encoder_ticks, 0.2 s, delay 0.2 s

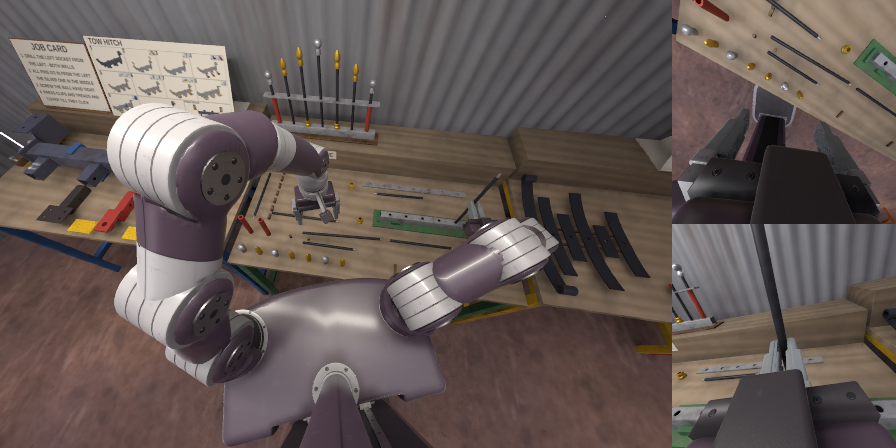R joints 76 65 46 55 -62 -84 13, 370 -613 189, 97 -25 0, -25 -97 -1, 11. L joints -37 18 12 110 0 41 37, 349 -29 335, 0 0 -100, 0 -100 0, 94. Torso joints 764. Base. Camera 6 -16 902, 48 -9 -87, -19 -98 0
2909,2792,2568,2672,1341,1097,2191,11,1630,2248,2181,3295,2049,2515,2465,94,764,0,0,2048

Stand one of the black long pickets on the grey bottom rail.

2911,2810,2568,2662,1341,1091,2184,0,1630,2248,2181,3295,2049,2514,2465,94,764,0,0,2048
